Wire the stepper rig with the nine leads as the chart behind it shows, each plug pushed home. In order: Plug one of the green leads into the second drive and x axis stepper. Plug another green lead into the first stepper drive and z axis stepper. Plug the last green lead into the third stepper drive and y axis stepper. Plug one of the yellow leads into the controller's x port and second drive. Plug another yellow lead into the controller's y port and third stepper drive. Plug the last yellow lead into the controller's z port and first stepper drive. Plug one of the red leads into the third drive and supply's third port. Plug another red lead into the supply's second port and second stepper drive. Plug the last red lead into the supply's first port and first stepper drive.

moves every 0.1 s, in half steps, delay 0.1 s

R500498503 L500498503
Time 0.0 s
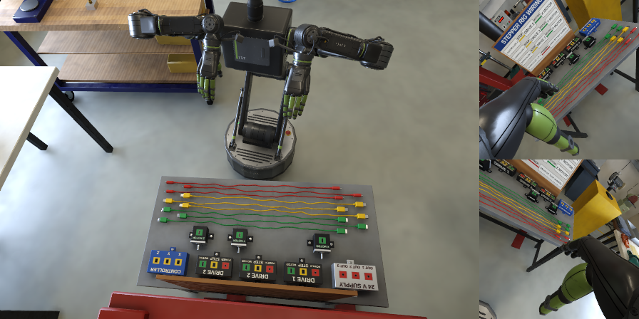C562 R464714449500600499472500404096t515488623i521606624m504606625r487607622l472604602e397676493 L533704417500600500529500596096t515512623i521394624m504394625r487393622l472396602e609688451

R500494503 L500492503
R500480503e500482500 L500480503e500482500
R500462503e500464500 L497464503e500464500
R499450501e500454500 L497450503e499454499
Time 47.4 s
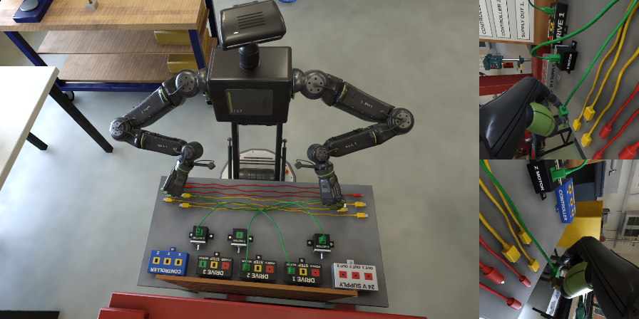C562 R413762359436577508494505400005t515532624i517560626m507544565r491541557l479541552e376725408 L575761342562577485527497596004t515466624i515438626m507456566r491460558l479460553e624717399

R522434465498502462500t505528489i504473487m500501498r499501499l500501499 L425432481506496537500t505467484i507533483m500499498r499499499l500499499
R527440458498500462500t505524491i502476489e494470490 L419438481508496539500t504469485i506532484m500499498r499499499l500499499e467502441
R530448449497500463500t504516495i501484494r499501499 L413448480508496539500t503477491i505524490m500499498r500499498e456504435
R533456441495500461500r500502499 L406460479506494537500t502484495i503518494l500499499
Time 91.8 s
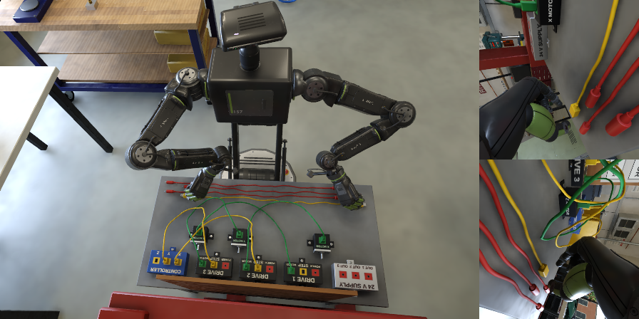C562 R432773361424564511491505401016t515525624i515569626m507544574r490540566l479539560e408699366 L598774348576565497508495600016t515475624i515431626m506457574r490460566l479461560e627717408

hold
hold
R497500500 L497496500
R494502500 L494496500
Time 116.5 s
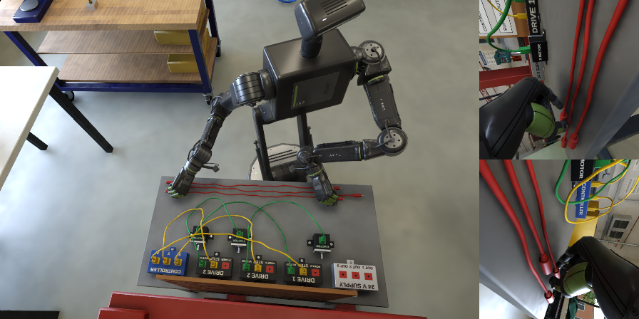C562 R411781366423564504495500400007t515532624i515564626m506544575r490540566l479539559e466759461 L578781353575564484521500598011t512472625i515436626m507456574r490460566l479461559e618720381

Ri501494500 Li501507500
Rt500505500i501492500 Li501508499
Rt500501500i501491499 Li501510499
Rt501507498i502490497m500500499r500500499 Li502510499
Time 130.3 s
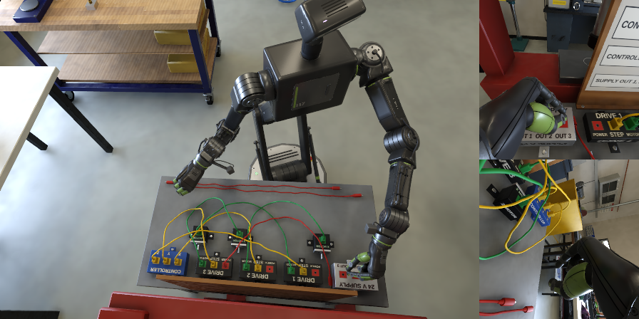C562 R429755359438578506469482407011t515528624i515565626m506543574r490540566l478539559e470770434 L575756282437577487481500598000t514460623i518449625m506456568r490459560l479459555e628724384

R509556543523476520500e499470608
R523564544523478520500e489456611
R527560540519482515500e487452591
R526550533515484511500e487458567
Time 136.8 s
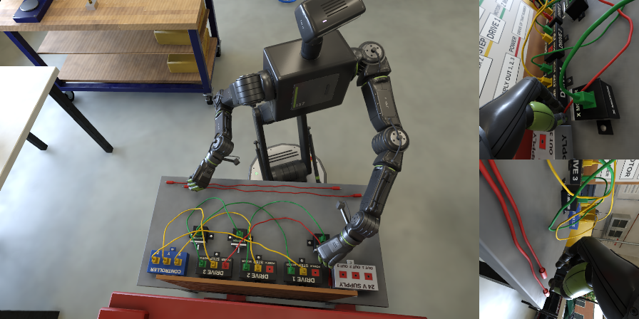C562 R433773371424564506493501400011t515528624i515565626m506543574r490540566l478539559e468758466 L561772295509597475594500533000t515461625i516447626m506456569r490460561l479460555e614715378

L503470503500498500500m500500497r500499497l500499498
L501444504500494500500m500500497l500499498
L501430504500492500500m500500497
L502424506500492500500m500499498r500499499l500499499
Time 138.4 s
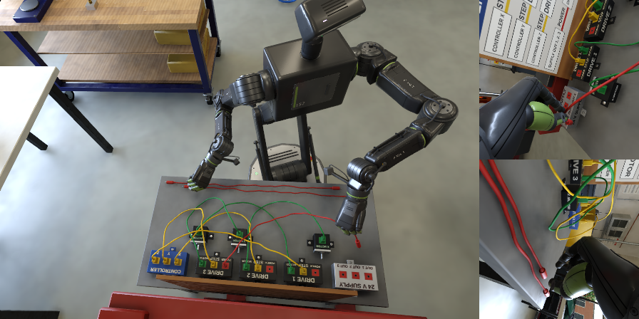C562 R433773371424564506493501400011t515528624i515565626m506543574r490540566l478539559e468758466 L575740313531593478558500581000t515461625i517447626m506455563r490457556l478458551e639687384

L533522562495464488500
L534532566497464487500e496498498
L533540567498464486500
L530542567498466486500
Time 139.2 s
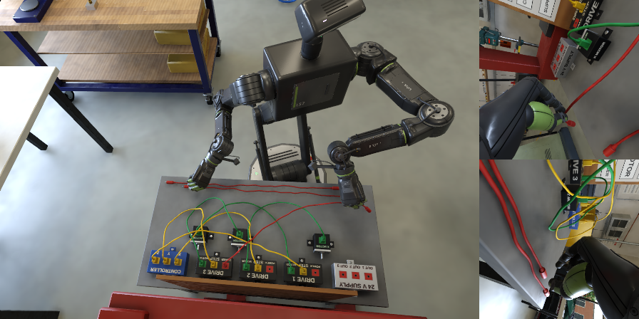C562 R433773371424564506493500400011t515528624i515565626m506543574r490540566l478539559e468758466 L588755340553584494510501599000t515461625i517447626m506455563r490457556l478458551e638692383

L482560513501496499500
L475554508
L471546507
L467536505
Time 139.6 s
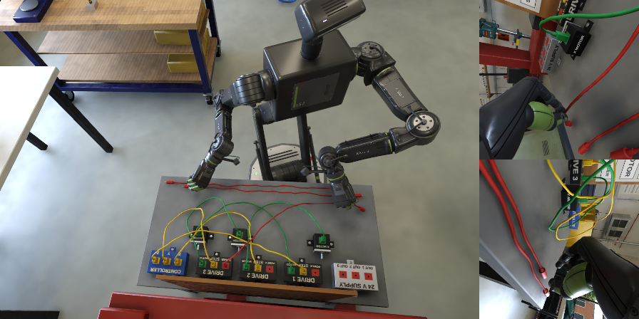C562 R433773371424564506493501400011t515528624i515565626m506543574r490540566l478539559e468758466 L584768343554584497506500600000t515461625i517447626m506455563r490457556l478458551e631700380

L464530505
L463528506
L464526505
L467522502
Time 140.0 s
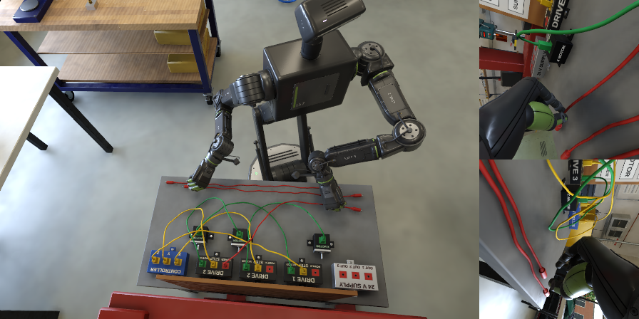C562 R433773371424564506493500400011t515528624i515565626m506543574r490540566l478539559e468758466 L577776344555584497506500600000t515461625i517447626m506455563r490457556l478458551e623707378

L480514504
hold
L501498501
hold
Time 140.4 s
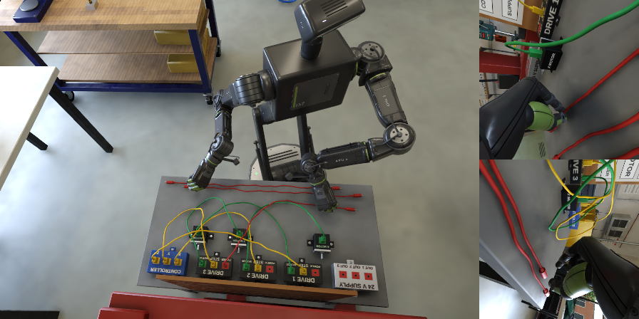C562 R433773371424564506493501400011t515528624i515565626m506543574r490540566l478539559e468758466 L572779344555584497506500600000t515461625i517447626m506455563r490457556l478458551e619710378

hold
hold
Lt502481493i503519493m500500501r500500501l500500501
Lt501493497i501507497m500501505r500501502
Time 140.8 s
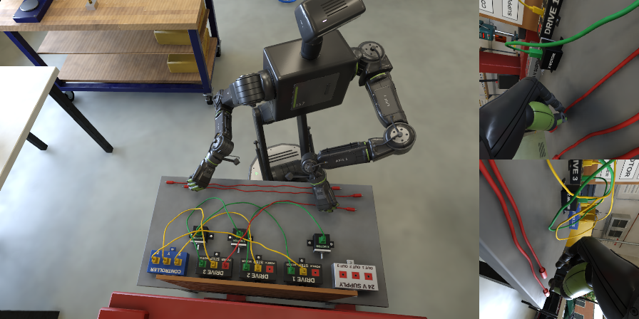C562 R433773371424564506493500400011t515528624i515565626m506543574r490540566l478539559e468758466 L572779344554584497506500600000t515461625i517447626m506455563r490457556l478458551e619710378

Lt501506499i499493499m500502508r500502506l501502504
Lt500510499i498488499m500500506r500502509l501503507
Lt500512499i498488499m500500503r500501507
Lt500507500i499492500m500500502r500500504
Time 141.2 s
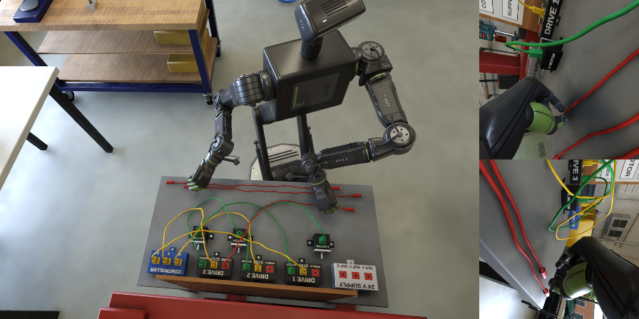C562 R433773371424564506493501400011t515528624i515565626m506543574r490540566l478539559e468758466 L572779344554584497506500600000t515463624i516444625m506457569r490459560l478460554e619710378

Li500498500m500500502l500500502
Lm500500502r500500501
Lm500500502
Lt500499500
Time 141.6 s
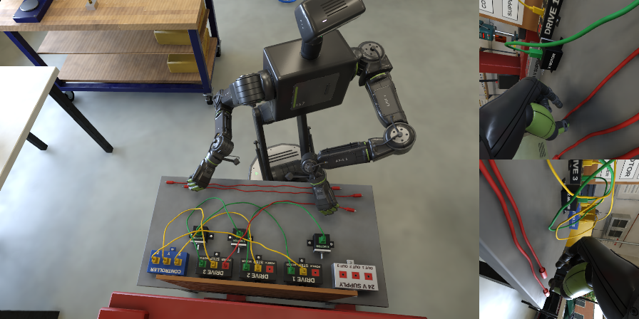C562 R433773371424564506493500400011t515528624i515565626m506543574r490540566l478539559e468758466 L572779344554584497506500600012t515472624i515434625m507456572r490460566l478461559e619710378

hold
hold
L504490502499500499500
L510474502499500493500e496476496
L518468500499502487500e499472496
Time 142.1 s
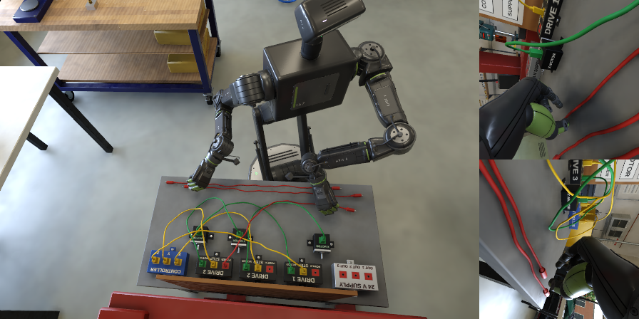C562 R433773371424564506493501400011t515528624i515565626m506543574r490540566l478539559e468758466 L572778344555584497506500600011t515471624i515434625m507457574r490460566l478461560e619709378

L527472500500502482500e501486499
L535484501499500477500e503498500
L543496500499500474500e501508501
L541504501499502474500e499510501
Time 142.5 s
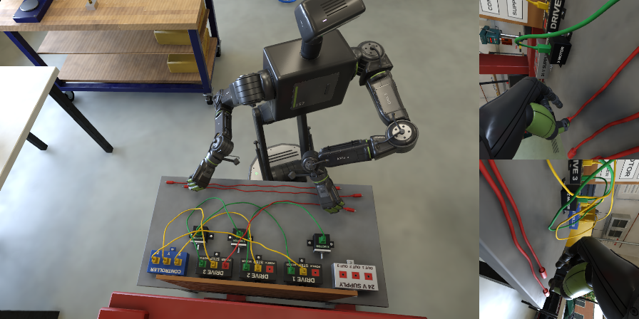C562 R433773371424564506493500400011t515528624i515565626m506543574r490540566l478539559e468758466 L578773344565576496507500600011t515471624i515434625m507457574r490460566l478461560e619706377

L534504502500502479500
L523502501500502484500
hold
hold
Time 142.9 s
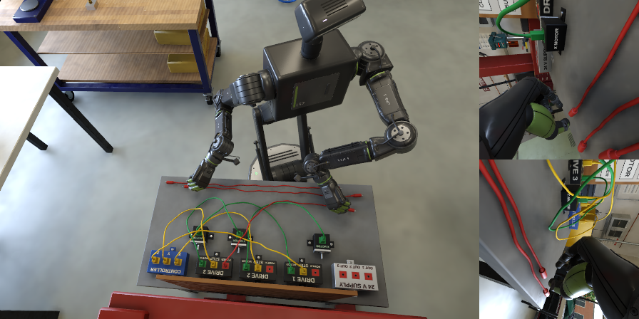C562 R433773371424564506493501400011t515528624i515565626m506543574r490540566l478539559e468758466 L585773344576565495508499600011t515471624i515434625m507457574r490460566l478461560e619707378

hold
L506502500500510500500
L511506501500522500500
L514508501499526501500
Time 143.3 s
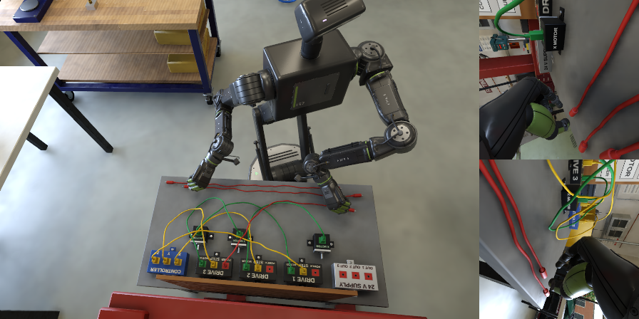C562 R433773371424564506493501400011t515528624i515565626m506543574r490540566l478539559e468758466 L585774344576564492511499599011t515471624i515434625m507457574r490460566l478461560e619707378

L514512501499526501500
L510520502500518500500
L504528502e510522505
L501528501e505534506
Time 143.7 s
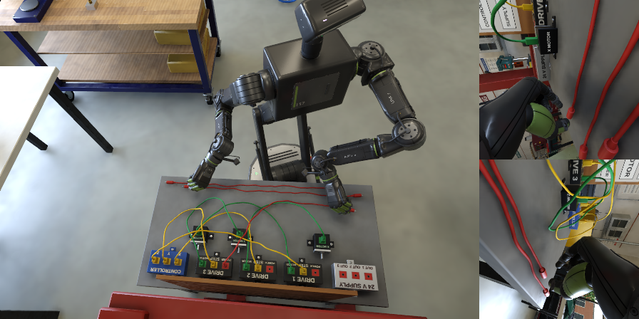C562 R434773371424564506493500400011t515528624i515565626m506543574r490540566l478539559e468758466 L588776343574564479527500596011t515471624i515434625m507457574r490460566l478461560e625705379

L501524501e507534507
L501512501e504518504
hold
hold
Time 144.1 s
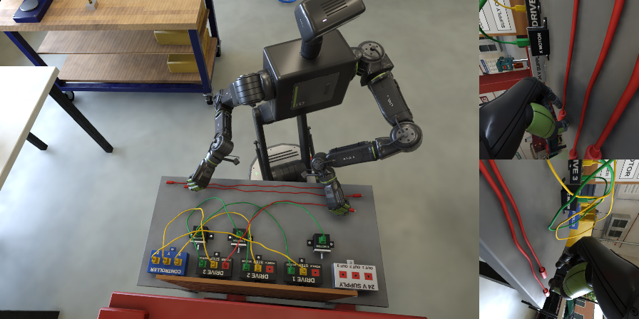C562 R433773371424564506493500400011t515528624i515565626m506543574r490540566l478539559e468758466 L588781343574564478528500596011t514471624i515435625m507457574r490460566l478461560e626711380

Li500500501
Lt501495500i500503501
L506504500i500504500
L508502501t501495500i501506500
L508504501t501495500i501507500
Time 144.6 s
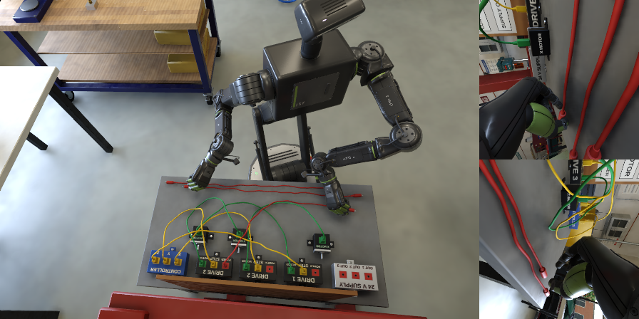C562 R433773371424564506493500400011t515528624i515565626m506543574r490540566l478539559e468758466 L588781343574564478529500596007t514468624i515436626m507457574r490460566l478461560e626711380

L506506500
L505508503t501500500i501506499
L504504504t501492498i502510497m500500499r500500499l501500499
L503484503503500503500t502484494i503518493m500500497r500500497l501500497
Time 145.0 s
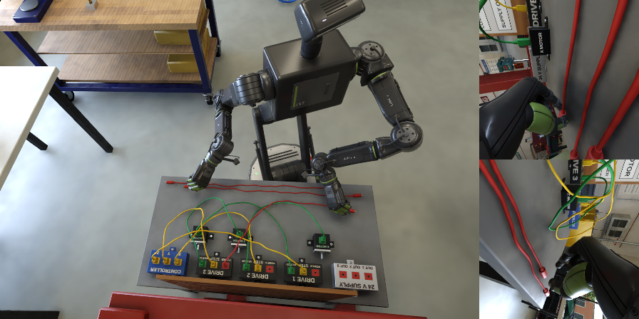C562 R433773371424564506493500400011t515528624i515565626m506543574r490540566l478539559e468758466 L588781342574564478529501596003t515466625i515439627m507457574r490460566l478461560e626711380

L500456503504498507500t502479492i504524490
L499428499502496517500t501482493i503519492m500500497r500500497l501500497e532456503
L497418497501494528500t501489496i499512495m500500497r500500497l501499497e546450510
L498412494502492536500t504492498i495510496m500500497r500500497e551452516
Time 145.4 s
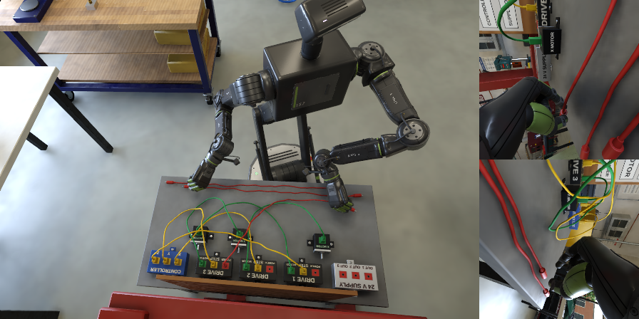C562 R433773371424564506493501400011t515528624i515565626m506543574r490540566l478539559e468758466 L588773343570569480527501596000t513463624i522442626m507456571r490460563l479461557e630706380

L499414493502490536500t506491498i501509497m500500497r500500497l500500498e548460519
L498422489502490536500t505490497m500500497r500500497l500500498e544470520
L497428481502492536500t502489497m500500497l500500498e541476520
L496438471502492536500i501509497m500500497r500499498l500499498e533482519
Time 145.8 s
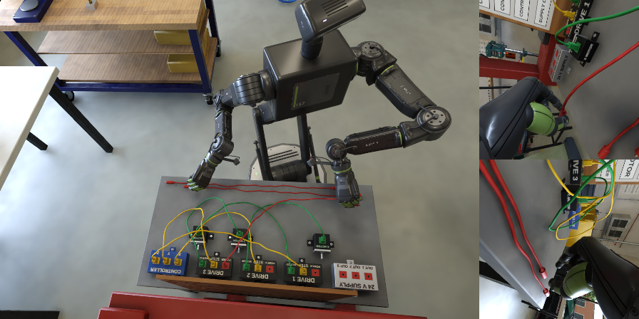C562 R433773371424564506493500400011t515528624i515565626m506543574r490540566l478539559e468758466 L586756341550585484520506598002t516466624i516442626m507456567r490460559l479461553e641697384

Re499502499 L495450461501492534500m500500497
L493462447501490534500
L493474437502492536500t501489496i502510496m500499499r499499499l500499499
L492480430502492536500t501490497i502509497
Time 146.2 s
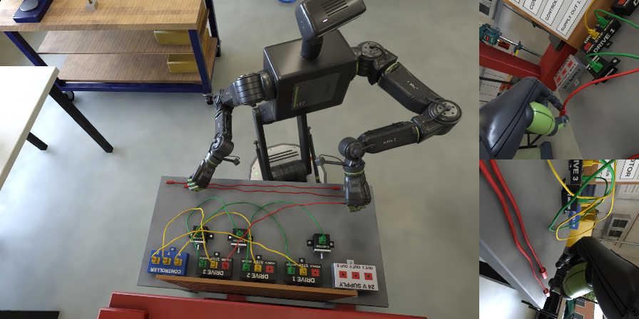C562 R433774371424564506493501400011t515528624i515565626m506543574r490540566l478539559e468758466 L584746334530594488513509599002t516465624i516441626m507456564r490459557l479460552e647696388

L492488427502492536500t501488496i502512496r500499499e495514497
L490490426499492535500t501486495i502514495r500498499l500499500e489514494
L490490429499490535500t501484494i502516494
L490492429499490535500t502482493i503518493
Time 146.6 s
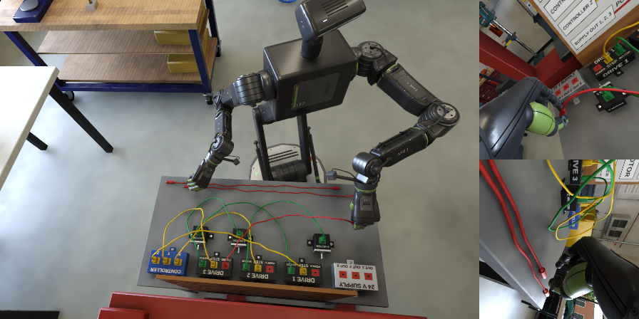C562 R433773371424564506493500400011t515528624i515565626m506543574r490540566l478539559e468758466 L580742316502600491504509600002t516465624i516441625m507455563r490458556l478458551e646699387

L490492426499492535500t502481492i504520492
L489492427499492535500t502480492i504521491
L489494430501492534500
L491500433501492534500i500522491
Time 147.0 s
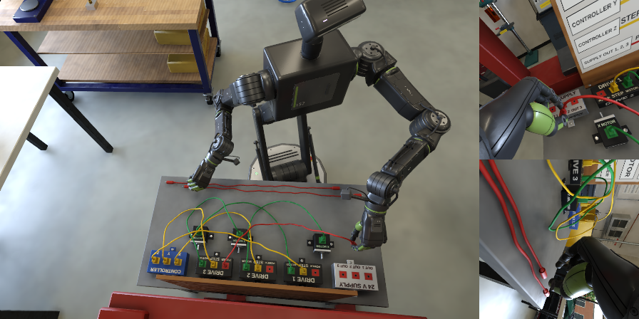C562 R433773371424564506493501400011t515528624i515565626m506543574r490540566l478539559e468758466 L577740300476597491495508600000t515463623i520441626m507455563r490457556l478458551e640704385

L492510440501490537500
L495522451501490537500t506481493
L498536462501492534500
L500550473500492530500
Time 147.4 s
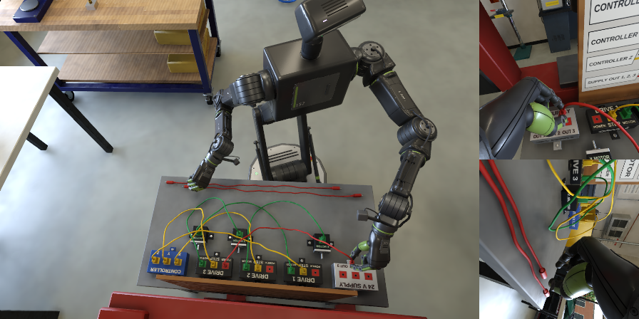C562 R433773371424564506493501400011t515528624i515565626m506543574r490540566l478539559e468758466 L574742286452587491487503599000t514463624i518441626m507455563r490457556l478458551e632709382

L501560483500492527500e485542508
L502556493499496517500
L503544500t504486495i500515494m500500499
L500522503t503491498i499510497
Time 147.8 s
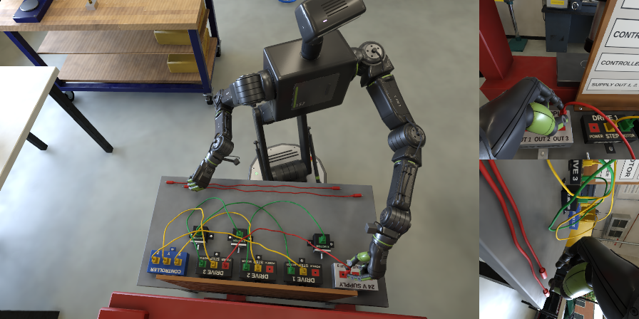C562 R433773371424564506493501400011t515528624i515565626m506543574r490540566l478539559e468758466 L574754281437577489482500598001t516464624i518441626m507455563r490457556l478458551e628718382

Lt503491497i500509497
hold
Lt501490497
hold
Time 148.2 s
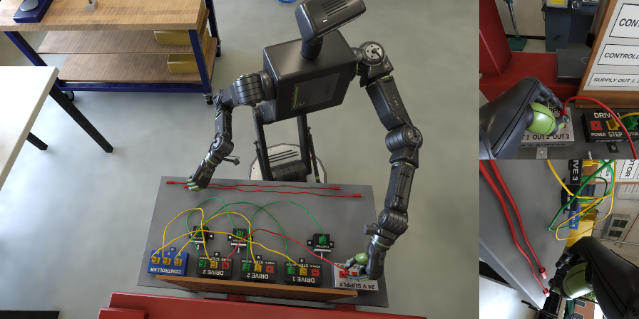C562 R433773371424564506493501400011t515528624i515565626m506543574r490540566l478539559e468758466 L574757281437577488482500598002t518465624i516441626m507455562r490457556l478458551e628720383

hold
hold
hold
L503506503493500501500t499490497
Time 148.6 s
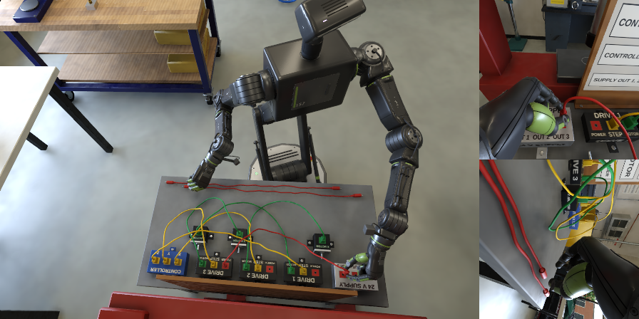C562 R433773371424564506493501400011t515528624i515565626m506543574r490540566l478539559e468758466 L574757281437577488482500598002t518465624i516441626m507455562r490457556l478458551e628720383

L504514504489500502500
L505518506489500502500
L504514504489500502500
L501510504
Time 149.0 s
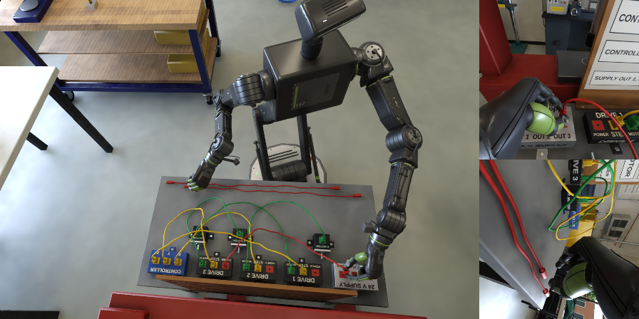C562 R433773371424564506493501400011t515528624i515565626m506543574r490540566l478539559e468758466 L574759281436575483482506598002t517465624i516441626m507455562r490457556l478458551e630723385

L500508503
hold
L501500501
hold
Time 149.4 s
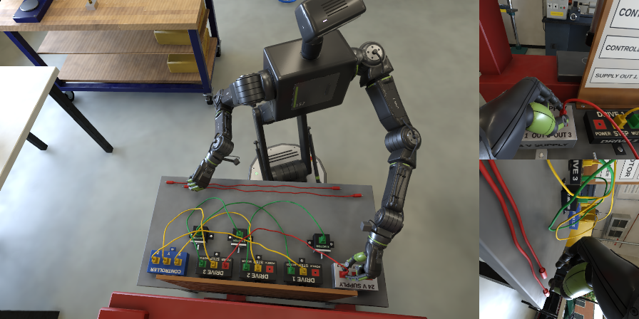C562 R433773371424564506493501400011t515528624i515565626m506543574r490540566l478539559e468758466 L574762281436574481482509598002t517465624i516441626m507455562r490457556l478458551e630725385

hold
hold
hold
L501502501
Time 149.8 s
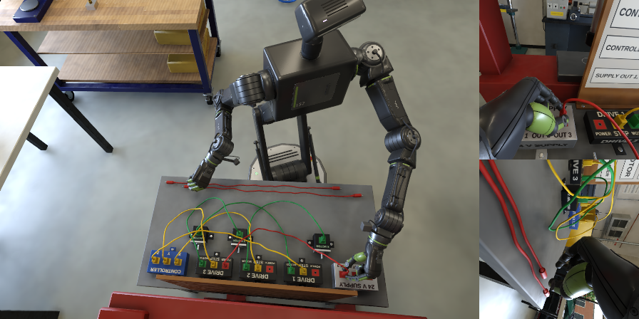C562 R433773371424564506493501400011t515528624i515565626m506543574r490540566l478539559e468758466 L574762281436574481482509598002t517465624i516441626m507455562r490457556l478458551e629725385

L501506501
L500508503
L501510504t498488496i502512496
Lt498486495i502514495
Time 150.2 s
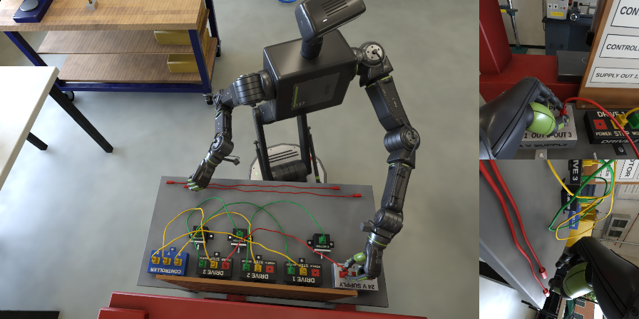C562 R433773371424564506493500400011t515528624i515565626m506543574r490540566l478539559e468758466 L574762281436574481482509598002t517465624i516441626m507455562r490457556l478458551e629725385

L503508503t499484494i503516494
R501498501 Lt499483494i503518493
Lt499481493i504520492
Lt499480492i504521491
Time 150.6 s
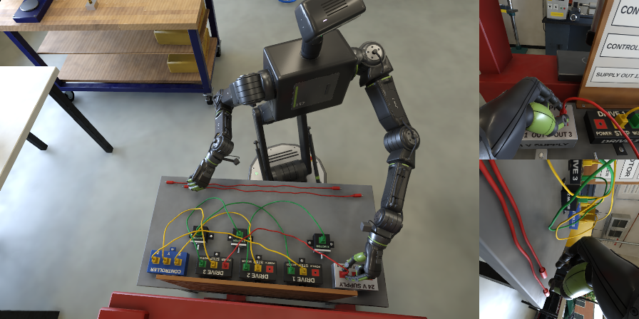C562 R433773371424564506493500400011t515528624i515565626m506543574r490540566l478539559e468758466 L574763281436574481482509598001t517464624i516441626m507455562r490457556l478458551e629725385

Lt499475489i504526488m500500501
Lt500474489i502527487
L501508501i502528487
L500512503
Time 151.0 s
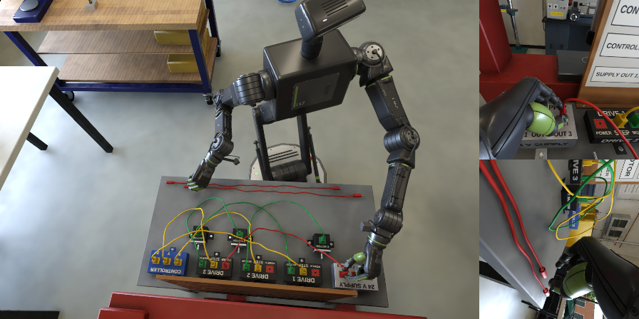C562 R433773371424564506493500400011t515528624i515565626m506543574r490540566l478539559e468758466 L574763281436574481482509598000t517464624i517441626m507455563r490457556l478458551e629726385

L501516504
L501520504
L504524504
L502528506501500499500
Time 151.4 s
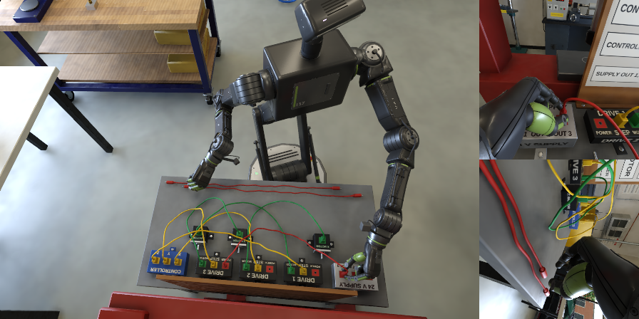C562 R433773371424564506493500400011t515528624i515565626m506543574r490540566l478539559e468758466 L574763282435574480482510598000t517463624i517441626m507455563r490457556l478458551e629726386

L502532506
L502534506
L502528506
L504528507
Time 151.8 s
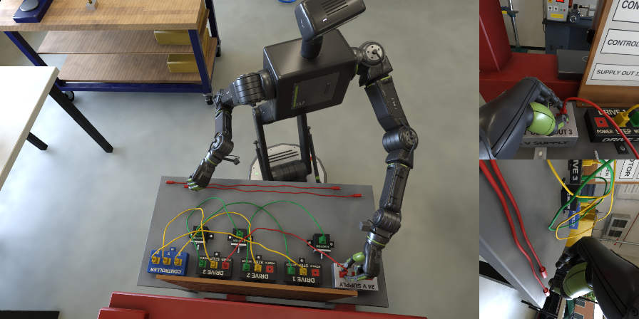C562 R433773371424564506493500400011t515528624i515565626m506543574r490540566l478539559e468758466 L574765282435573480481511598000t518463624i517441626m507455563r490457556l478458551e629727386

L502522506
L501512504
L501508501
L501508501
Lt501475489i504529486
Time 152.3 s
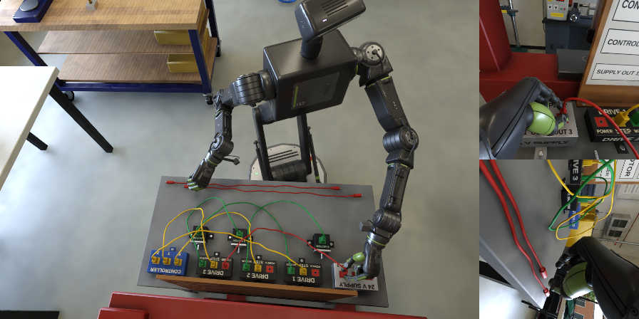C562 R433773371424564506493500400011t515528624i515565626m506543574r490540566l478539559e468758466 L574765282435574480481510598000t517463624i517441626m507455563r490457556l478458551e629727386

hold
hold
L501502504t500487495i501515494
L501498504t499500500i499500500
Lt500502500i500498500
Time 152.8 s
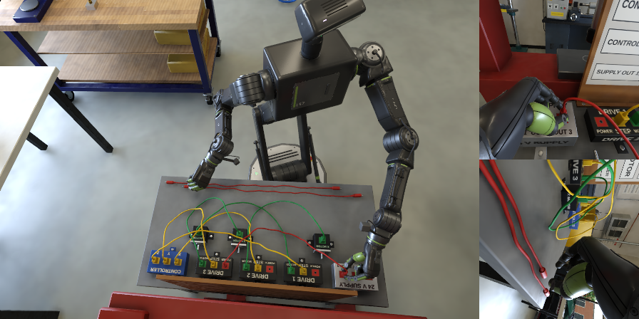C562 R433773371424564506493500400011t515528624i515565626m506543574r490540566l478539559e468758466 L574764282436574481481509598000t517463624i516440626m507455563r490457556l478458551e629727386

L503498503t501504500i501497500
Lt500507500i500495499m500500502r500501502l500501501
L503494503t499507500i499495499m500500504r500500504l501502505
L517478507t498504501i499498500m499500506r500501504l500501503
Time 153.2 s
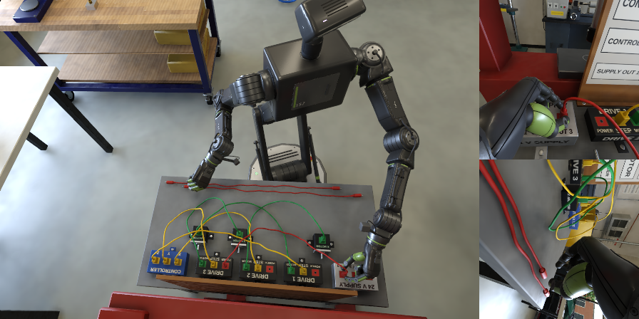C562 R433773371424564506493501400011t515528624i515565626m506543574r490540566l478539559e468758466 L574765282436574481482509598009t517469624i516435626m507455564r490458557l478459552e629727386

L532458512i499500500m499500506l501501505e541480507
L541438520499500496500m500500503r500503504l500501504
L544426528501502492500m500500502r500502504
L541422541502502485500m500500502r500501504l500501502
